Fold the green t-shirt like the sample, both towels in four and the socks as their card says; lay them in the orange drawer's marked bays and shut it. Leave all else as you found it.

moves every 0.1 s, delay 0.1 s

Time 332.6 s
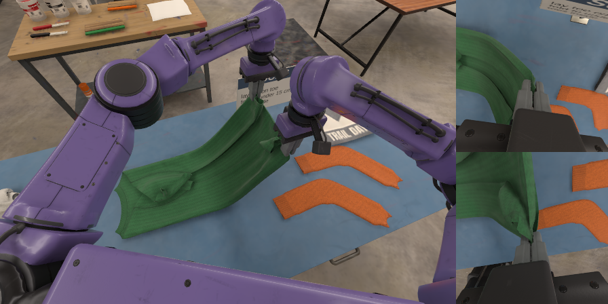C557 R540610324500600500594500533006e610578284 L522610375500600500594500533006e461557317 E509557

hold
hold
hold
hold
R485496495e492498507 L485496495
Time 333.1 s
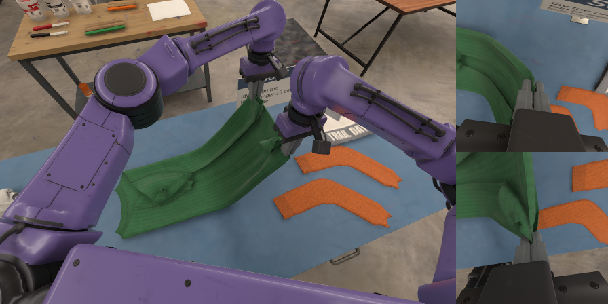C557 R540610324500600500594500533006e610578284 L522610375500600500594500533006e461557317 E509557

R469491490e482493516 L469491490e454488507
R456487486e474488521 L456487486e440485506
R452487485e471485522 L452486485e441487501
R452487485e469484520 L452486485e445487497
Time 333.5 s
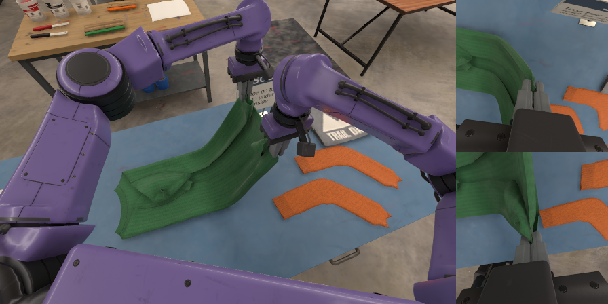C557 R530607321500600500594500533006e605576289 L512607371499600501594500533006e449554319 E509557

R455488485e467484519 L455487485e449488494
R459491486e467487517 L458490486e453491492
R460494487e468491515 L459494487499500500500e456496491
R459497487e468494513 L459496487
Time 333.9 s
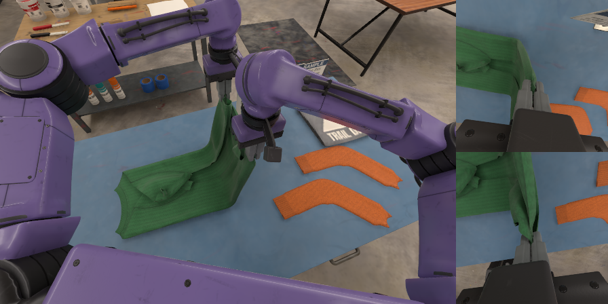C557 R514604316501600500594499533006e594571296 L496603367500600501594500533006e430550317 E509557

R459498488e466495512 L459498487
R460499487 L459498487
R461500487 L461500487
R465509488 L465508488e468506486
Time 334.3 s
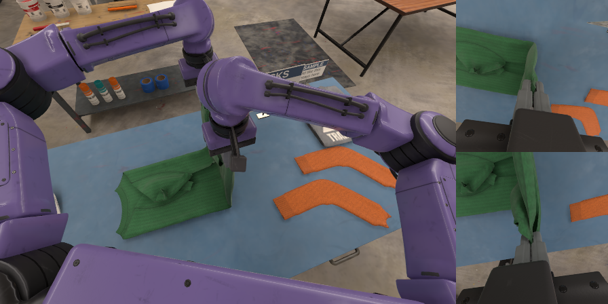C557 R500604311501600500594499533006e582569300 L482604362500600501594499533006e416550313 E509557

R469517490 L469517489e471513488
R473524491 L471524491
R474526492 L472526492
R474527491e477521501 L473527492
